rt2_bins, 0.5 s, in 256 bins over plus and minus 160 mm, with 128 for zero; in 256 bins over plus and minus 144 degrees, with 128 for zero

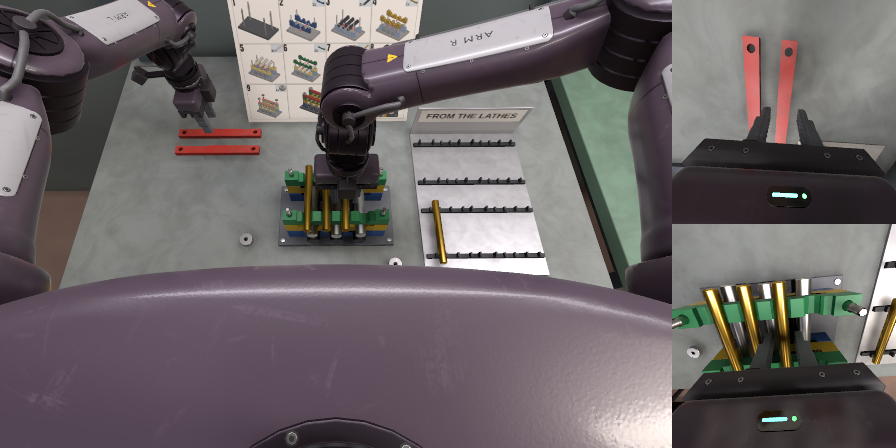R 406 -18 95, 0 0 -100, 1 -100 0, 30. L 638 314 50, 0 0 -100, 100 1 0, 38. Base. Head 0 68. Camera 115 1 671, 37 0 -93, 0 -100 0

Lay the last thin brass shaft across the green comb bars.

0 123 105 165 128 128 128 185 128 128 128 128 128 128 168 128 128 128 128 128
